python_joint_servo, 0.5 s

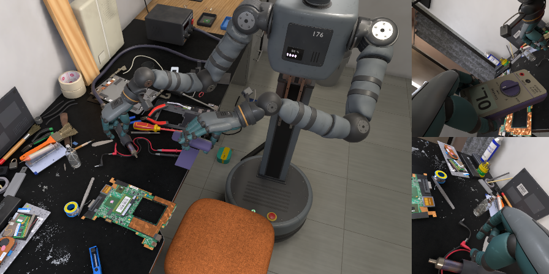R joints 10 24 38 99 6 -79 13, 400 -522 94, 8 -5 -100, 65 -76 9, 9, tips 15 29 124, 15 64 125, 6 43 74, -10 40 66, -21 39 59. L joints 55 2 -65 93 28 -46 11, 464 -220 223, 43 -36 -83, -29 81 -51, 58, tips 19 -12 127, 25 -90 128, 2 -79 130, -13 -77 121, -34 -111 98. Torso joints 711. Camera 1020 -11 907, -64 -21 -74, -32 95 1
right.servo_j([0.177, 0.414, 0.665, 1.725, 0.100, -1.385, 0.230])
right.gripper.move(0.009)
right.move_thumb(0.015, 0.029, 0.124)
right.move_index(0.015, 0.064, 0.125)
right.move_middle(0.006, 0.043, 0.074)
right.move_ring(-0.010, 0.040, 0.066)
right.move_little(-0.021, 0.039, 0.059)
left.servo_j([0.961, 0.034, -1.128, 1.632, 0.481, -0.811, 0.188])
left.gripper.move(0.058)
left.move_thumb(0.019, -0.012, 0.127)
left.move_index(0.025, -0.090, 0.128)
left.move_middle(0.002, -0.079, 0.130)
left.move_ring(-0.013, -0.077, 0.121)
left.move_little(-0.034, -0.111, 0.098)
torso.move(0.711)

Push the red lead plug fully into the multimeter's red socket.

right.servo_j([0.246, 0.303, 0.725, 1.625, -0.117, -1.272, 0.517])
right.move_middle(0.006, 0.044, 0.074)
left.servo_j([0.961, 0.034, -1.127, 1.633, 0.482, -0.812, 0.189])
left.gripper.move(0.043)
left.move_thumb(0.018, -0.046, 0.123)
left.move_index(0.025, -0.078, 0.128)
left.move_middle(0.003, -0.070, 0.128)
left.move_ring(-0.012, -0.067, 0.119)
left.move_little(-0.034, -0.112, 0.097)
